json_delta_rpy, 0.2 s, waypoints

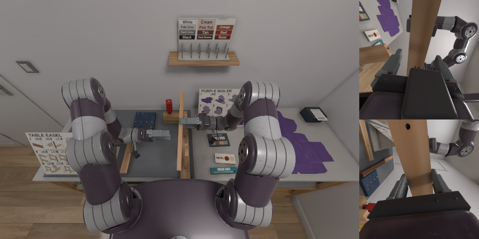R 394 -23 392, 1 100 1, -33 0 94, 60. L 339 48 375, -2 -100 -1, -35 0 94, 86. Base. Head -1 53. Camera 18 -1 925, 60 -1 -80, -2 -100 0

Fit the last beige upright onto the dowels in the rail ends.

{"right": {"position": {"x": -0.8, "y": -0.7, "z": 1.2}, "rotation": {"roll": 0.1, "pitch": 0.1, "yaw": 0.0}, "grip": 0.52}, "left": {"position": {"x": -0.3, "y": -0.1, "z": 0.1}}, "base": {"forward": -0.1, "left": -0.1, "turn_left": 0.0}}
